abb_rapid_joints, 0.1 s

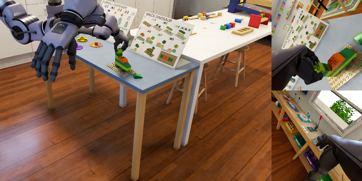R joints 40 -4 75 -51 -107 67, 574 -363 345, -3 -14 -99, 9 -99 13, 96, tips 15 -12 123, 26 105 124, 5 106 125, -16 106 122, -40 102 103. L joints -6 6 99 -36 -89 53, 351 424 120, -30 18 -94, -51 -86 -1, 26, tips 15 -24 124, 22 -65 125, 5 -64 125, -12 -42 56, -28 -40 51. Torso joints 621. Base. Camera 1041 -899 677, -34 80 -49, 90 42 6
T_ROB_R: MoveAbsJ [39.9,-3.9,75.3,-50.8,-107.0,67.3], vmax, fine, tool0;
T_ROB_R: g_MoveTo 96.0;
T_ROB_R: Set_thumb [15.0,-12.1,123.1];
T_ROB_R: Set_index [25.9,105.4,124.4];
T_ROB_R: Set_middle [5.0,106.3,125.3];
T_ROB_R: Set_ring [-16.1,106.2,121.7];
T_ROB_R: Set_little [-39.7,102.0,103.2];
T_ROB_L: MoveAbsJ [-6.0,6.1,98.9,-35.7,-88.9,53.0], vmax, fine, tool0;
T_ROB_L: g_MoveTo 25.9;
T_ROB_L: Set_thumb [14.5,-23.7,123.9];
T_ROB_L: Set_index [22.1,-64.9,124.7];
T_ROB_L: Set_middle [5.0,-64.3,125.1];
T_ROB_L: Set_ring [-11.7,-42.4,55.9];
T_ROB_L: Set_little [-27.6,-39.6,51.4];
Set_torso [620.6];
Set_base [0.0,0.0,0.0];

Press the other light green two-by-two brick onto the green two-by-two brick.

T_ROB_R: MoveAbsJ [40.0,-3.9,75.3,-50.8,-107.0,67.2], vmax, fine, tool0;
T_ROB_R: Set_thumb [15.0,-12.0,123.1];
T_ROB_L: MoveAbsJ [-6.1,6.1,98.8,-35.8,-88.7,53.1], vmax, fine, tool0;
T_ROB_L: g_MoveTo 11.2;
T_ROB_L: Set_thumb [17.2,-48.8,116.3];
T_ROB_L: Set_index [21.2,-53.5,122.0];
T_ROB_L: Set_middle [5.0,-51.8,120.2];
T_ROB_L: Set_ring [-11.6,-42.4,55.8];
T_ROB_L: Set_little [-27.4,-39.7,51.3];
Set_base [-0.1,0.1,0.0];
